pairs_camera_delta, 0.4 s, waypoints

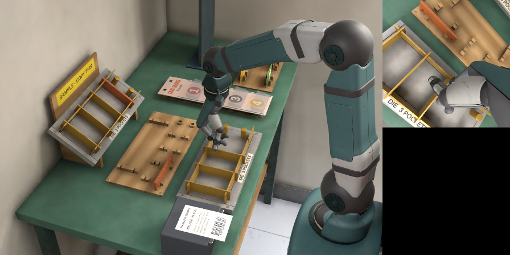R 91 36 1311, 57 75 34, -75 30 59, 0, tips 54 61 108, 21 48 122, 5 40 110. Camera 926, 0 -78 -63

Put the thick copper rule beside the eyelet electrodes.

position x=-70 y=+7 z=-8 rotation rx=+1.4 ry=-28.2 rz=-21.0 thumb thumb_x=+0 thumb_y=+0 thumb_z=+1 index index_x=+0 index_y=+0 index_z=+0 middle middle_x=+0 middle_y=+1 middle_z=+0
